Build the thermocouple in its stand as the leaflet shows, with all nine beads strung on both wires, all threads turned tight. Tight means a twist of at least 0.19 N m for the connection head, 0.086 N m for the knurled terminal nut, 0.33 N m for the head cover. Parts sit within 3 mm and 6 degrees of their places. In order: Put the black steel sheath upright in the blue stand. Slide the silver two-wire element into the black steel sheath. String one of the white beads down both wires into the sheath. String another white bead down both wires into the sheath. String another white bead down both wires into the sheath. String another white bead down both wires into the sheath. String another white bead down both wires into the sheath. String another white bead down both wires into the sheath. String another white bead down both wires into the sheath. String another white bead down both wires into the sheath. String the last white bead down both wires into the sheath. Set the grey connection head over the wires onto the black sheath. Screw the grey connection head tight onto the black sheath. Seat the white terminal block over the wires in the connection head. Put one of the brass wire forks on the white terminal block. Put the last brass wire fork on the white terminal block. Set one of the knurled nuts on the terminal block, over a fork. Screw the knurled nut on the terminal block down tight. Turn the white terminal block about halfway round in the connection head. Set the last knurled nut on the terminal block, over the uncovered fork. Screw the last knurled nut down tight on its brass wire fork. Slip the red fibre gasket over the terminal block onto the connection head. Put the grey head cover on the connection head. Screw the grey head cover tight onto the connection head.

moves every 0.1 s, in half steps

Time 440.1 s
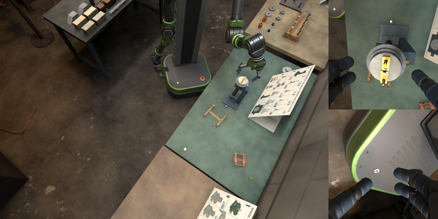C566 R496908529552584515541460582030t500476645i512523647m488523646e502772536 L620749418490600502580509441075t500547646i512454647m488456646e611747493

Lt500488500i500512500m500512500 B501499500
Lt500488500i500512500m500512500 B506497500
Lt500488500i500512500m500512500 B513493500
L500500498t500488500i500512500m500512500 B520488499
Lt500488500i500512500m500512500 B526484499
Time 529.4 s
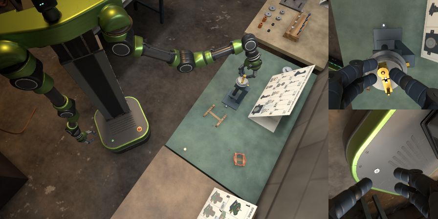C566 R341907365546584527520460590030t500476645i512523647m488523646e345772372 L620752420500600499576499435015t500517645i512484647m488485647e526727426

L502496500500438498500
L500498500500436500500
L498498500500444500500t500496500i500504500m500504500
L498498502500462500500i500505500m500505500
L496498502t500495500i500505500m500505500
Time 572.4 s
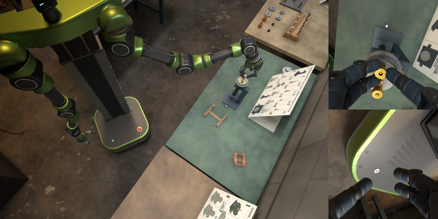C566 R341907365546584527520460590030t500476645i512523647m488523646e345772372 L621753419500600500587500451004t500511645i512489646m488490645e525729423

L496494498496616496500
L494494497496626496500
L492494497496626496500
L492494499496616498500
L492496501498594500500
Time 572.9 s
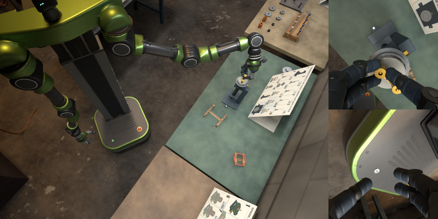C566 R341907365546584527520460590030t500476645i512523647m488523646e345772372 L620753419501600498520498402004t500511645i512488646m488491645e531717428

L494496503502568502500t500493497
L494496503502540502500t500496498i500504499m500502500
L496496504502518500500t500502500i500499500m500497501
L496496502502490500500t500506500i500496500m500494501
L498496502500464500500t500506500i500496500m500493501
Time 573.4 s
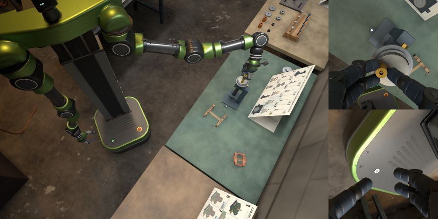C566 R341907365546584527520460590030t500476645i512523647m488523646e345772372 L620753419500600500501500400011t500514645i512486646m488487646e535708428

L498496500498426500500t500505500i500496500m500494500
L498496498496394500500t500502500i500498500m500497500
L500496496494374497500m500499500
L502494496496368498500
L504496500498376498500
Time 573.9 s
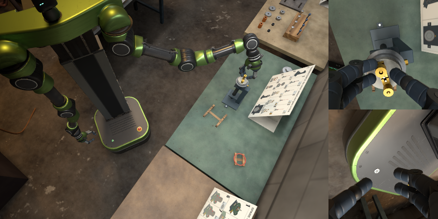C566 R341907365546584527520460590030t500476645i512523647m488523646e345772372 L621752419500600498564498423017t500518645i512484646m488483646e527725426

L504496502500390500500t500497500i500504500m500504500
L500500502502416500500t500496500i500505500m500505500
L496500502502444502500t500496500m500505500
L496500502502470502500t500496500i500499500m500505500
L496500502t500496500i500499500m500505500
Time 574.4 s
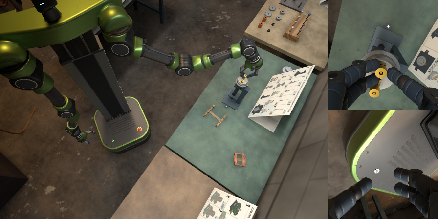C566 R341907365546584527520460590030t500476645i512523647m488523646e345772372 L621753419500600499596500471008t500513645i512486647m488489647e524730422

L496500502502510500500t500496500m500505500
L496498502500532500500t500499499i500502499m500501499
L498498500500566498500t500497498i500505499m500503498
L498496500498594496500t500494497i500507498m500505497
L496494498496616496500t500493497
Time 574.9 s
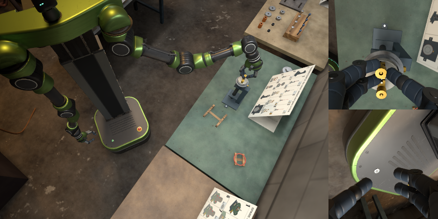C566 R341907365546584527520460590030t500476645i512523647m488523646e345772372 L621753419500600500578500437005t500512645i512488646m488491646e526728424

L496494498496626496500t500495498i500504499m500504499
L494494497496624496500t500494498
L492494499496616498500t500493497i500505498m500505498
L490496501498594500500
L492496503502570502500t500495498i500504498m500504498
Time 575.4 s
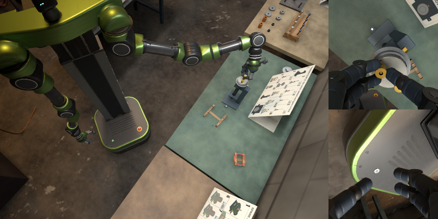C566 R341907365546584527520460590030t500476645i512523647m488523646e345772372 L620753419501600498509498400005t500511644i512488646m488491646e533714428

L494498503502540502500t500498500i500501500m500501500
L496496504502516500500t500501500i500499500m500499500
L496496502502488500500t500502500i500497500m500497500
L498496502500462500500t500503500i500496500m500496500
L498496500498426500500
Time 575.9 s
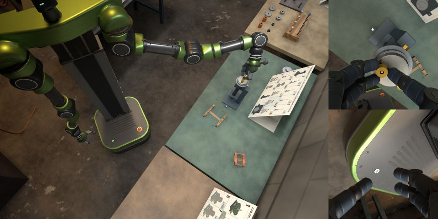C566 R341907365546584527520460590030t500476645i512523647m488523646e345772372 L620753419500600500510500400011t500515645i512485646m488488646e534710428

L498496498496396500500i500499500
L500494496494376497500
L502494496496368498500
L504496500498374498500m500499500
L504498502500388500500t500497500i500504500m500504500
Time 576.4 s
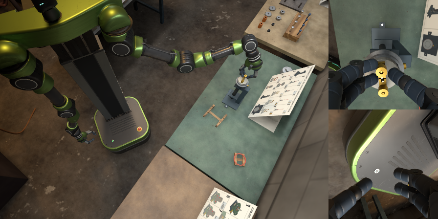C566 R341907365546584527520460590030t500476645i512523647m488523646e345772372 L621752419501600498577498436013t500515645i512484646m488486646e526727425

L500500502502418500500t500496500
L498500504502446502500i500504500m500505500
L496500504502470502500t500496500i500499500m500499500
L496500502t500498499i500501499m500502499
Lt500495497i500504498m500504498
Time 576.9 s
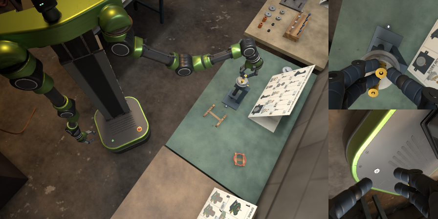C566 R341907365546584527520460590030t500476645i512523647m488523646e345772372 L621753419500600499596500472008t500513645i512487646m488489647e525730422

Lt500492496i500507498m500507497
Li500506498m500506498
Lt500496499i500503499m500503499
Li500503499
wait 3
L496498502
L494498501
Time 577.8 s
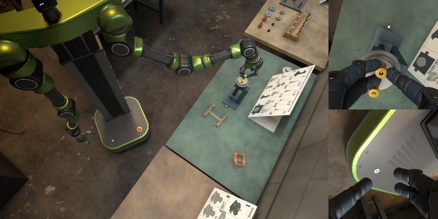C566 R341907365546584527520460590030t500476645i512523647m488523646e345772372 L621753419500600500596500472006t500512645i512488646m488491646e524730422

hold
hold
Lt500494497i500504498
Lt500493497i500505498m500503499
hold
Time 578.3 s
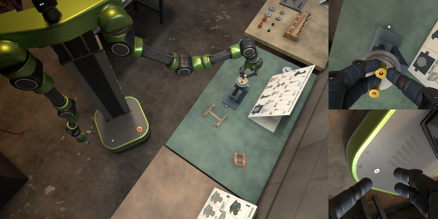C566 R341907365546584527520460590030t500476645i512523647m488523646e345772372 L621753419500600500596500472005t500512644i512488646m488491646e524730422

L496498500500508500500
L496498500500522500500
L498496500500546498500m500503499
L498496500500576496500
L496494498498602496500m500504498
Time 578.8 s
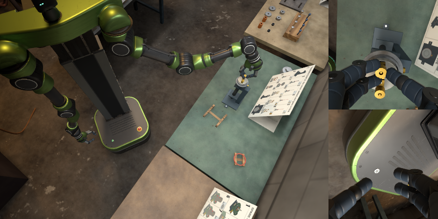C566 R341907365546584527520460590030t500476645i512523647m488523646e345772372 L621753419500600500587500451005t500511644i512488646m488492646e525729424

L496494498496618496500
L494494497496622498500
L492494497496618498500
L492494499498602500500
L492496501500580500500
